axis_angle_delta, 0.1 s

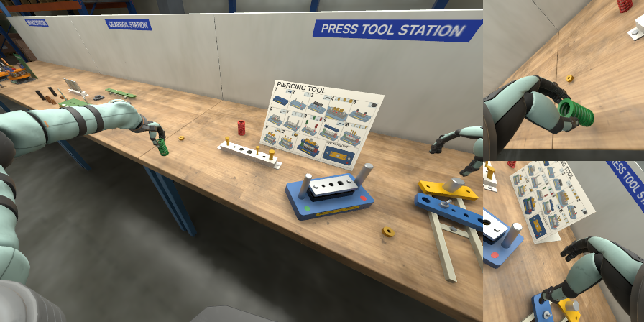R 557 -389 223, 1 0 -100, 97 26 0, 64, tips 13 1 104, 20 77 105, 5 78 105. L 607 500 107, 0 0 -100, -98 -21 0, 29, tips 13 -18 104, 20 -59 105, 5 -60 105. Base. Camera 143 22 517, 70 20 -68, 24 -97 -3

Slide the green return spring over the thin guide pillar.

right position: 0.0 0.0 0.0; rotation: 0.98 -0.14 -0.10 0.1; gripper: 6.5; thumb: 0.0 0.0 0.0; index: 0.0 0.0 0.0; middle: 0.0 0.0 0.0
left position: -0.6 -3.5 3.5; rotation: -0.01 0.16 -0.99 0.5; gripper: 1.4; thumb: 0.1 -1.3 -0.3; index: -0.1 0.8 -0.2; middle: 0.0 0.6 -0.2
base: 0.0 0.0 0.0
